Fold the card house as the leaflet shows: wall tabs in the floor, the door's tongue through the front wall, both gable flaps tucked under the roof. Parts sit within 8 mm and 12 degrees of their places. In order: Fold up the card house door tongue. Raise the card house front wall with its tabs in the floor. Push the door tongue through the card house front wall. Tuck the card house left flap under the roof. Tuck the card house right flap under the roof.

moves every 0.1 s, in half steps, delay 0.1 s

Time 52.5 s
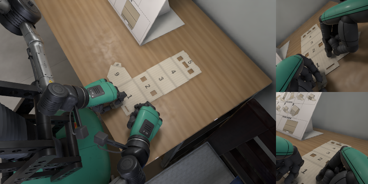C565 R493662310475577559563466570000t521544581i517550625m506543574r490540566l478539560e432619208 L475665315511599506415512449006t518468607i518438608m506456574r490460566l479461560e407626374

Ri497510502 L508492505
L509492506
L511494507
Ri498507501 L511498507
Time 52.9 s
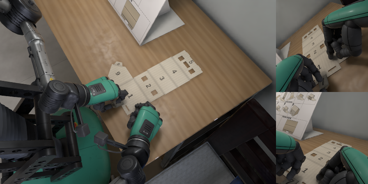C565 R494662310475577559563466570000t521544581i516553626m506543574r490540566l478539560e432619208 L476663316511599506415512449006t518468607i518438608m506456574r490460566l479461560e408626374

Ri498506501 L514500508e510494505
L514500508
Ri498504500 L514504508
Ri498503500 L511508507t500498499
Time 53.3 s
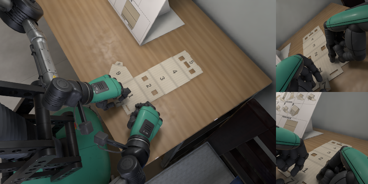C565 R494662310475577559563466570000t521544581i516553626m506543574r490540566l478539560e432619209 L478663317511599506415512449007t517469607i518438608m506456574r490460566l479461560e409625375

L511508507
Ri498503500 L509508506
Ri499503500 L507508503t500498500
L504508502
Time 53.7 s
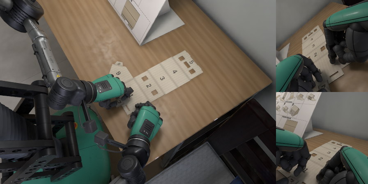C565 R494662310475577559563466570000t521544581i516552626m506543574r490540566l478539560e432619209 L480664318510599506415512448005t517467606i518438608m506456574r490460566l479461560e409625375

Ri499502500
hold
Ri499502500 L500496500
Ri499502500 L498490497t500501501
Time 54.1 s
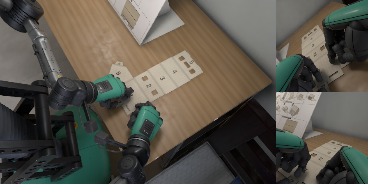C565 R494662310476577559563466570000t521544581i517552626m506543574r490540566l478539560e432619209 L480664318510599506415512449004t518466606i518438608m506456574r490460566l479461560e409625375

Ri499502500 L494490494
Ri499502500 L490492492
Ri499502500 L487498491
L486500490
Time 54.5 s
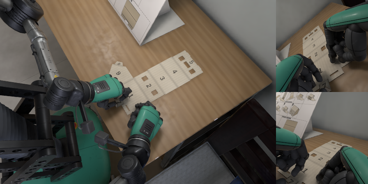C565 R494662310476577559563466570000t521544581i517551625m506543574r490540566l478539560e432619209 L478663316511599506415512449005t517467607i518438608m506456574r490460566l479461560e409625375

Ri499501500 L489504493495500508500
L492506495491500515500
L495508496490500518500
L495506496490500518500
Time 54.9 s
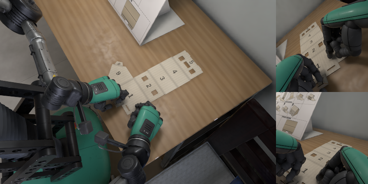C565 R494662310476577559563466570000t521544581i517551625m506543574r490540566l478539560e432619209 L475664315501600500414501448005t517467607i518438608m506456574r490460566l479461560e408626374

L497504499494500513500
hold
hold
hold
Ri499501499 L502500499t500495499i500505500
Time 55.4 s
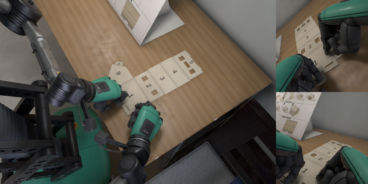C565 R494662310476577559563466570000t521544581i517551625m506543574r490540566l478539560e432619209 L474664315497600498415496448005t517467607i518438608m506456574r490460566l479461560e408626373

hold
Lt500496500i501505500
Li500499500
hold
